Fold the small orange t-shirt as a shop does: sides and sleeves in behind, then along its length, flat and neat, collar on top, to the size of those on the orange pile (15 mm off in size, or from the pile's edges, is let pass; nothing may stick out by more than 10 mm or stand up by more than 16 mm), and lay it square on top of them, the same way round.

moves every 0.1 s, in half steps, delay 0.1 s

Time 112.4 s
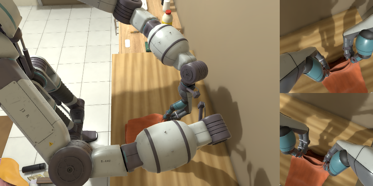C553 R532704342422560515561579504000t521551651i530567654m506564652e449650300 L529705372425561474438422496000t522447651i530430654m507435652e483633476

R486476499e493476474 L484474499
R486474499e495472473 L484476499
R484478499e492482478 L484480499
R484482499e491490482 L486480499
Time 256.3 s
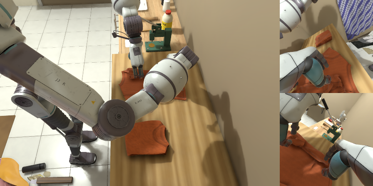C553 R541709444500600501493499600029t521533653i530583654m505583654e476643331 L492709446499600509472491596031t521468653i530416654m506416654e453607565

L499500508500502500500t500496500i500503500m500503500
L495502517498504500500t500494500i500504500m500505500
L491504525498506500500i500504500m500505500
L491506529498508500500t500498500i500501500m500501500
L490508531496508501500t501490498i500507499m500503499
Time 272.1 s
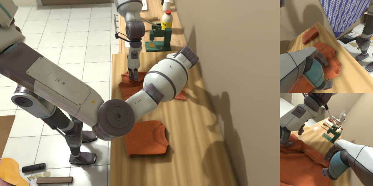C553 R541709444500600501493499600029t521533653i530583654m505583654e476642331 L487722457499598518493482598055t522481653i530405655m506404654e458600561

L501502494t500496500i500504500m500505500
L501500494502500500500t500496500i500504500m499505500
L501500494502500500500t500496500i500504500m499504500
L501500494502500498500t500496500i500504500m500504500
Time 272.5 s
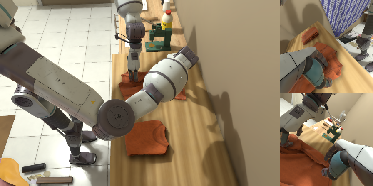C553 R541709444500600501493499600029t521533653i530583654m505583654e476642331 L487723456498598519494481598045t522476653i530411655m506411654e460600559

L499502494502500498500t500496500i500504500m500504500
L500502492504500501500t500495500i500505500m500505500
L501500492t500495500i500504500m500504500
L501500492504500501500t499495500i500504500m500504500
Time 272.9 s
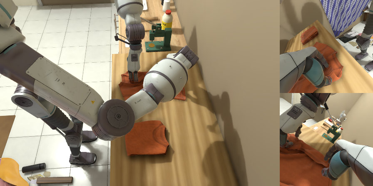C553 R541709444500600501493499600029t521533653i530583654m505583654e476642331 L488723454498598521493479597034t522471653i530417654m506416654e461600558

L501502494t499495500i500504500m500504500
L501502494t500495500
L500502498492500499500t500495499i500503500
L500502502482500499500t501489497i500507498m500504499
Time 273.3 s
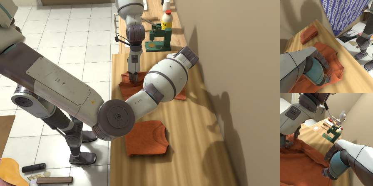C553 R541709444500600501493499600029t521533653i530583654m505583654e476642331 L488723453498597522494478597023t521464653i530421654m506421654e463601556

L497504507476500498500t501486496i500510497m500505498
L497504507476500498500t501490497i500507498m500504499
L499506508474500499500t500497500i500502500
L501506506474500499500t500502501i500499501
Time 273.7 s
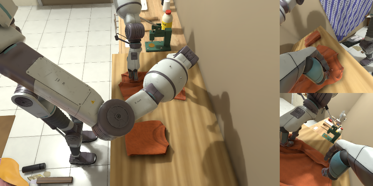C553 R541709444500600501493499600029t521533653i530583654m505583654e476642331 L488724453500600505493495600003t523452650i530430652m506425653e456603562

L501506504478500498500t499504502i500498501m500500501
L501504504482500499500t499504501i500498501e465530524
L499504504488500500500t499504501
L500502502494500499500t500503501
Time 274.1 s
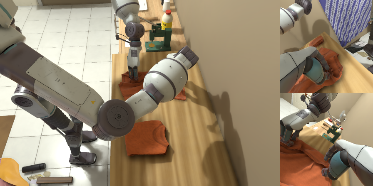C553 R541709444500600501493499600029t521533653i530583654m505583654e476642331 L488724453500600491494509599008t522455651i530428653m506426654e448609568

Lt500503501
Lt500503501i500499501
hold
hold
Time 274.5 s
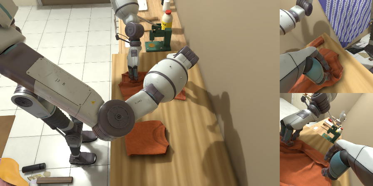C553 R541709444500600501493499600029t521533653i530583654m505583654e476643331 L488725454501599489494511599011t522458652i530427654m506426654e446611569

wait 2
L502502500500498500500i500499500
L502504500502498500500t500502501i500498500m500499501
Li500497500m500498501
Lt500503501i500497500m500498500
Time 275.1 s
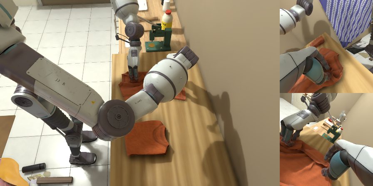C553 R541709444500600501493499600029t521533653i530583654m505583654e476643331 L488725454501599489493511599012t522458652i530426654m506426654e447611569

L500502502t499506501i500496500m500496500
L500502502502500500500t499505501i500499500m500497500
L499504504t499509500i500496500m500494500
L500502502502500500500t500505500i500499500m500497500
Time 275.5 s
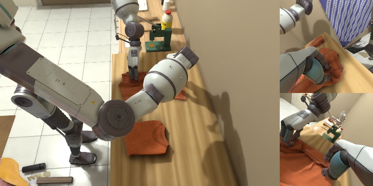C553 R541709444500600501493499600029t521533653i530583654m505583654e476643331 L488725454501600490493510599018t521461653i530422654m506422654e447610569

L500502502502500500500t500508500i500496500m500494500
L500502502502500500500
L499502504502500500500t500509500i500493500m500492500
L499502504502500500500t500506500m500495501
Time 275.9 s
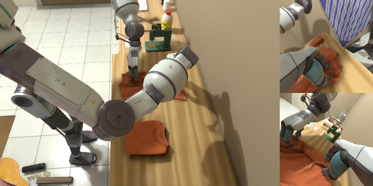C553 R541709444500600501493499600029t521533653i530583654m505583654e476643331 L488725455501600491493509599028t521467653i530420654m506417654e448609569

L499502504t501508500i500492500m500493501
L499502504502500500500t501507500i501493500m500494501
Lt501510500i501491500m501492500
L500504502i500493500m501493500
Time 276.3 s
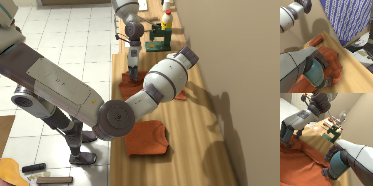C553 R541709444500600501493499600029t521533653i530583654m505583654e476643331 L488725455500600493492507599043t521474653i530411654m506410654e448609569

L499504504t500509500i500493500m500493500
L499502504502500500500t500508501
Lt500499501i500500501m499500500
Lt501488500i500508500m500505500
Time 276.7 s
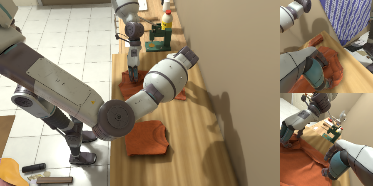C553 R541709444500600501493499600029t521533653i530583654m505583654e476643331 L487725456500600494492506600057t521480653i530403654m506402654e448608569

Lt501477496i499515498m500509498
Lt502473494i499517497m500510498
L500502500t501484496i500511498m500508499
Lt500498501i500503500
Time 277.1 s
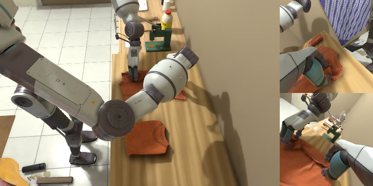C553 R541709444500600501493499600029t521533653i530583654m505583654e476643331 L487725456500600494492506600025t523459650i529416653m506410653e448608569

Lt499506503i500499501m500502501
L500500500504500501500t499507503i500498501
L500498498514502503500m500502501
L501496494522502502500t500504501i500498501e535476474
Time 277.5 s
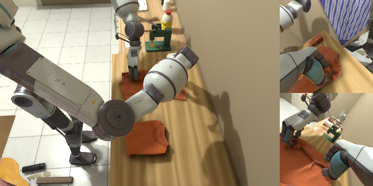C553 R541709444500600501493499600029t521533653i530583654m505583654e476643331 L487725456500600495492505600022t522459651i529419653m506414653e449607568

L501494492524500502500t500503501e529486475
L501494494524500502500t500503501e531488473
L500494500526500501500
L499496504522500500500
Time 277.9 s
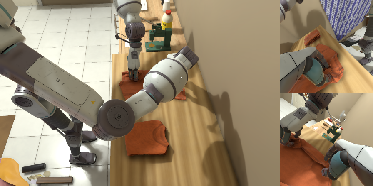C553 R541709444500600501493499600029t521533653i530583654m505583654e476642331 L488724456498599511493489599026t522463653i529417654m506416654e456603563

L501496506512500500500t500501500
L498500510
L497500514
L497500514i500499500
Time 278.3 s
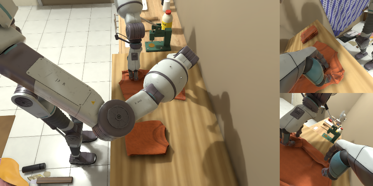C553 R541709444500600501493499600029t521533653i530583654m505583654e476642331 L487723458498598521493479597028t522465653i529417654m506416654e459601560

L498500512
L498502510
L498502510
L499498508
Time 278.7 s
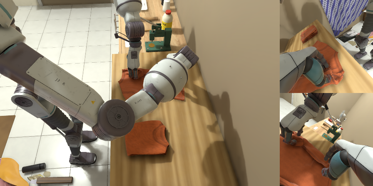C553 R541709444500600501493499600029t521533653i530583654m505583654e476642331 L487723460498598521493479597028t522465653i529416654m506416654e457601562

L499490504
L500480502t500501500
L500470500
L501462496t500505501i500497501m500497501e502474502
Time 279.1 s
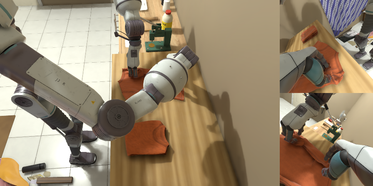C553 R541709444500600501493499600029t521533653i530583654m505583654e476643331 L487721461498598521493479597029t521465653i529416654m506416654e456600564

L502458488t500508501i500494501m500494501
L501470486t500511500i500491500m500491500
hold
hold
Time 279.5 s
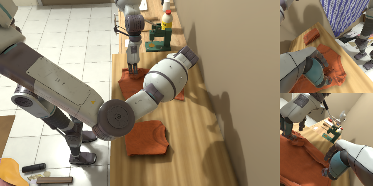C553 R541709444500600501493499600029t521533653i530583654m505583654e476642331 L487713459499598521493479597043t521473654i530410655m506410655e456595564

hold
R500500500
Rt500498500i500501500m500502500 Lt500497500i500501500m500501500
R501502496t500497500i500502500m500503500 L500498492500502500500t500495500i500504500m500504500
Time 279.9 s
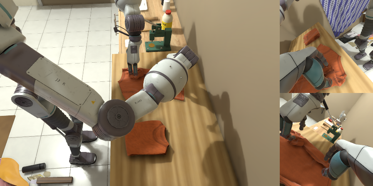C553 R541709444500600501493499600029t521533653i530583654m505583654e476643331 L487713459498598521493479597050t521477653i530407654m506407654e456595564

R502502490500502500500 L501494486498506500500
R503504486 L502492480496508501500t500499500i500501500m500500501
R505504485500502500500 L501492474496508501500t501491498i500505499m500502499
R505504483500504500500 L500492467496510501500t500499500i500502500m500502500
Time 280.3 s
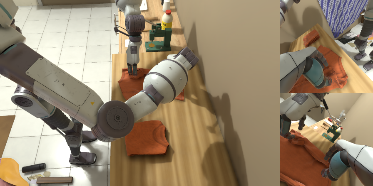C553 R541709443500600501494499600034t521530653i530585654m505586654e475643330 L487712457499598520497480598043t521473653i529410654m506410654e458595563

R506504481500504500500 L500492465494512501500t500495499i500504499m500503499
R504506478500504500500 L499494461494512501500t499504501i500498501m500500501
R504506476500504500500 L498494457494514501500i500499501m500500501e526504472
R507506475500504500500 L499494453494514501500e526504468
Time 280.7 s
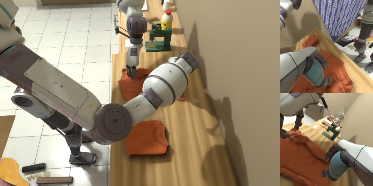C553 R542710438500600501496499600035t521530653i530585654m505586654e474643327 L487711449500599516505484599036t522469652i529413654m506412654e461596559

R507506475500504500500 L499496451494514501500e524510468
R506504477500504500500 L497500451494514501500e522516468
R504508476498504502500 L497504451494514501500e522520468
R507506475498504500500 L499504451492514500500e522522468
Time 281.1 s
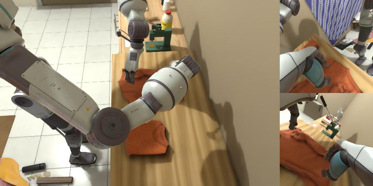C553 R543712433500600501499499600035t521530653i530585654m505586654e472643324 L487710438500599512516488598040t521472653i529412655m506412655e467598552

R507506475500504500500 L499506453492514500500e520522467
R505508474500504500500 L498508455494516501500
R506504477500504500500 L500510457494514501500
R506506479500504500500 L499512461494512501500
